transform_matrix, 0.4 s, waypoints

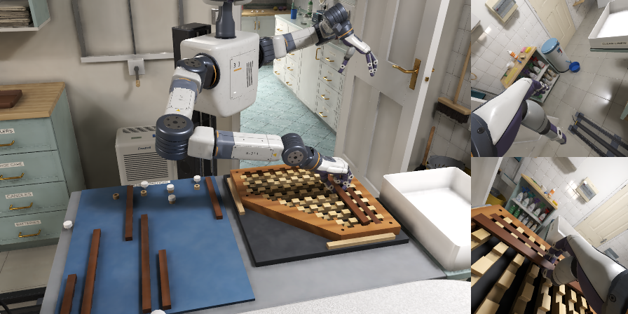R 602 -176 59, 24 21 -95, 61 73 32, 13, tips 15 33 124, 24 62 125, 6 61 125, -10 43 56, -22 42 51. L 450 300 279, 1 0 -100, -96 -30 0, 96, tips 15 12 123, 21 -106 124, 4 -106 125, -13 -107 122, -28 -104 102. Base. Camera 921 -1163 700, -51 72 -48, 81 58 1
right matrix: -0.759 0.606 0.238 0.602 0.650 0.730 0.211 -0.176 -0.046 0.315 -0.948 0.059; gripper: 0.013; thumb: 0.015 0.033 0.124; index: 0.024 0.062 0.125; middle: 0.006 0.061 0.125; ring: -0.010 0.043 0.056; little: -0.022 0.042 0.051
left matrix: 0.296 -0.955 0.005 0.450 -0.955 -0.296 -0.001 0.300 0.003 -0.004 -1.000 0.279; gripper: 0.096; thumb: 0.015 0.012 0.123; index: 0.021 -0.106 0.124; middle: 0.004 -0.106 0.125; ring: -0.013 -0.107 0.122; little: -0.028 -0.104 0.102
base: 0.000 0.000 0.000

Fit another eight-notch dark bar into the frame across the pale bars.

right matrix: -0.761 0.626 0.170 0.600 0.647 0.748 0.145 -0.179 -0.036 0.221 -0.975 0.058; gripper: 0.000; thumb: 0.016 0.052 0.118; index: 0.023 0.055 0.123; middle: 0.006 0.050 0.120; ring: -0.010 0.042 0.056; little: -0.022 0.042 0.050
left matrix: 0.296 -0.955 0.005 0.451 -0.955 -0.296 -0.001 0.300 0.003 -0.004 -1.000 0.279
